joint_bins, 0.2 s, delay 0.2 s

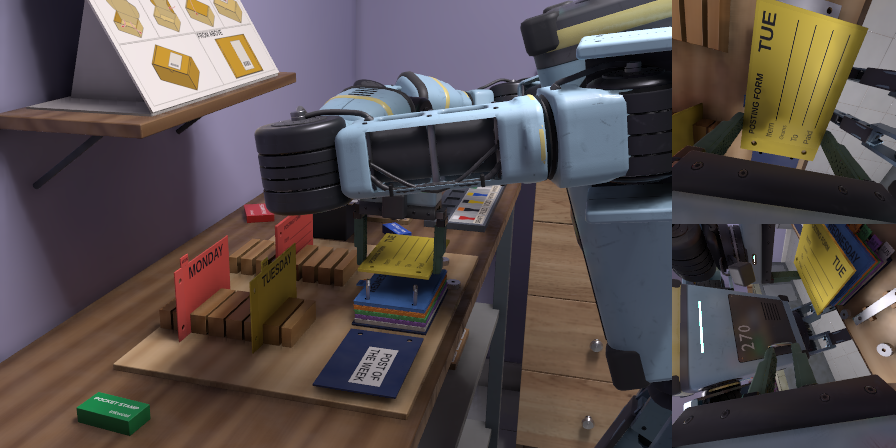R joints 74 51 -59 101 142 -99 -3, 336 -182 1052, -71 62 -33, 33 -11 -94, 22. L joints 100 18 -92 118 81 -89 11, 336 17 947, 0 0 -100, -100 -1 0, 104. Torso joints 468. Base. Camera 73 1080 1357, 31 -90 -31, -95 -32 0

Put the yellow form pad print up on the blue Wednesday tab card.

128 128 128 128 128 128 128 52 128 134 128 133 127 128 127 217 128 128 128 128
